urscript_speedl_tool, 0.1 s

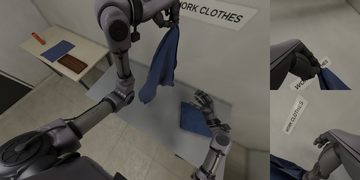R 363 501 201, -75 0 66, 66 0 75, 84, tips 15 -3 124, 25 96 126, 5 97 125, -15 97 122, -37 92 108. L 138 174 356, 71 65 27, -60 76 -23, 0, tips 14 -38 123, 21 -50 126, 5 -49 125, -11 -47 122, -28 -49 109. Base. Head 31 63. Camera 935, 0 89 45, 100 0 0

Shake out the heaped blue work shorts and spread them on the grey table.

speedl(in_tool([0.000, 0.000, 0.000, 0.00, 0.00, 0.00]), a=5) # right
rq_move(30) # right
set_thumb([0.000, 0.000, 0.000]) # right
set_index([0.000, 0.000, 0.000]) # right
set_middle([0.000, 0.000, 0.000]) # right
set_ring([0.000, 0.000, 0.000]) # right
set_little([0.000, 0.000, 0.000]) # right
speedl(in_tool([0.000, 0.000, 0.000, 0.00, 0.00, 0.00]), a=5) # left
rq_move(255) # left
set_thumb([0.000, 0.000, 0.000]) # left
set_index([0.000, 0.000, 0.000]) # left
set_middle([0.000, 0.000, 0.000]) # left
set_ring([0.000, 0.000, 0.000]) # left
set_little([0.000, 0.000, 0.000]) # left
set_base([0.000, 0.000, 0.00])
set_head([0.00, 0.00])
